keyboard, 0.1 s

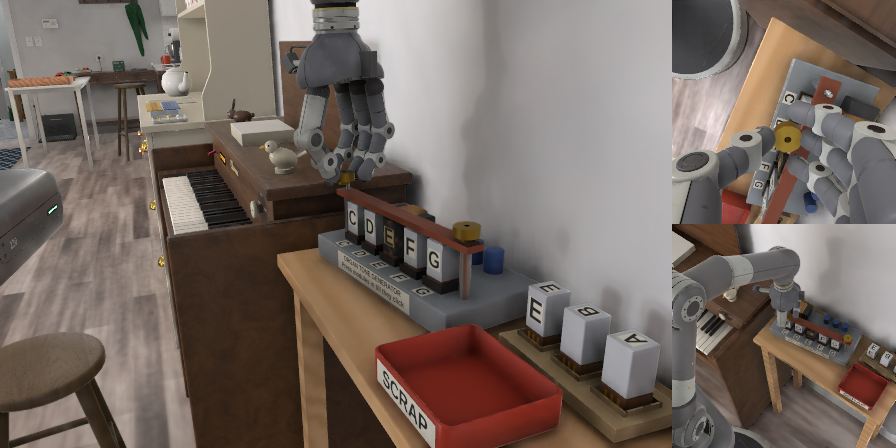R 1 171 767, 0 100 0, 73 0 69, 23, tips 0 -21 175, 30 13 176, 0 26 179, -30 15 176. Camera 1130, -1 32 95, 100 4 0

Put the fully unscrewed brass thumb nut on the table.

> a2 s10 e10 x15
